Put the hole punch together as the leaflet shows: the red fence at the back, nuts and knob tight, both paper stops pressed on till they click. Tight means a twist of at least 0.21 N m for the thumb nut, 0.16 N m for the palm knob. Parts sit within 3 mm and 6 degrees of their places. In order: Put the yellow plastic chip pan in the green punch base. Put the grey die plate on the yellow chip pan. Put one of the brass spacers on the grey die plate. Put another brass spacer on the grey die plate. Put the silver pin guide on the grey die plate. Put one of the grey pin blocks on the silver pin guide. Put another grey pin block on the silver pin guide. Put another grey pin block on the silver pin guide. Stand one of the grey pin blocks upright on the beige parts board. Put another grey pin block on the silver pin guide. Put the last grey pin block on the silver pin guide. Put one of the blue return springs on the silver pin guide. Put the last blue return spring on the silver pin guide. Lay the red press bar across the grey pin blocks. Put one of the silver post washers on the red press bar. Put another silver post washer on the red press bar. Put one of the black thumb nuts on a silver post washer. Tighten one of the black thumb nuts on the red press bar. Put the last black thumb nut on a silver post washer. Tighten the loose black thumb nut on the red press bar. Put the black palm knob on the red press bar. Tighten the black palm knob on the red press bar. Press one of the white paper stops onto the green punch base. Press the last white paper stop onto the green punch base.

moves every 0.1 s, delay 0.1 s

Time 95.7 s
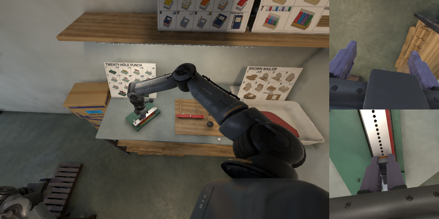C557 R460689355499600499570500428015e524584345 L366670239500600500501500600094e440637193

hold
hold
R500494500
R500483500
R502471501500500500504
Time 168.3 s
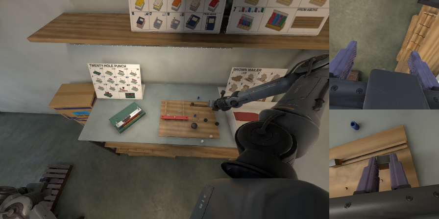C557 R594686381502578562599508487022e624562324 L366670239500600500501500600094e440637193

R497496513522497494500e478519525
R497496513521497494500e471526528
R497499511519497495500e472533526
R498503507516498496500
R499509504510499497500
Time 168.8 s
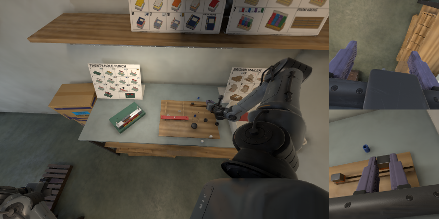C557 R592685387505551586600502493022e612576336 L366670239500600500501500600094e440637193

R499513502
R499509501502500499500
R500504500
hold
hold
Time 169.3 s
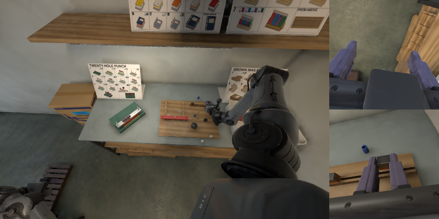C557 R592689388506547588600500493022e608582339 L366670239500600500501500600094e440637193

hold
R499502500
R500504500
R500506500
R500506500
R500505500
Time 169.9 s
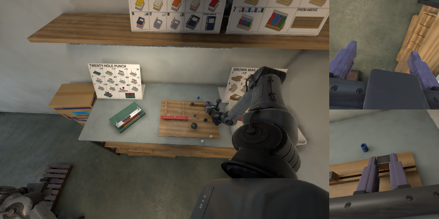C557 R592691388506547588600500494022e606584339 L366670239500600500501500600094e440637193

R500505500
R500506500
R500506500
R500505500
R500505500
